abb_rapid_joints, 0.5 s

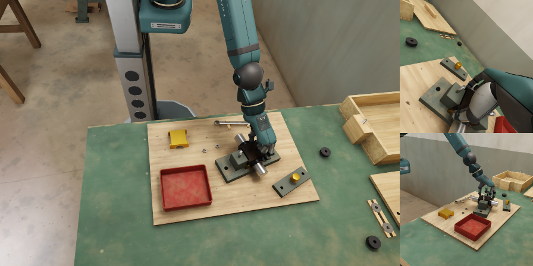R joints 64 47 92 4 2, 354 -579 80, 2 1 -100, 41 -91 0, 38, tips 16 12 125, 16 86 126, 6 44 64. Torso joints 694. Base. Camera 120 -972 725, 7 57 -82, 100 -3 7
MoveAbsJ [64.5,47.1,91.8,4.1,1.9], vmax, fine, tool0;
g_MoveTo 38.1;
Set_thumb [15.5,11.6,124.6];
Set_index [15.6,85.6,125.6];
Set_middle [6.2,43.8,64.2];
Set_torso [694.3];
Set_base [0.0,0.0,0.0];

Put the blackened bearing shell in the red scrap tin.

MoveAbsJ [64.1,46.7,91.9,4.4,2.1], vmax, fine, tool0;
g_MoveTo 23.3;
Set_thumb [17.4,44.9,117.0];
Set_index [18.3,51.7,119.4];
Set_middle [6.2,44.8,62.4];
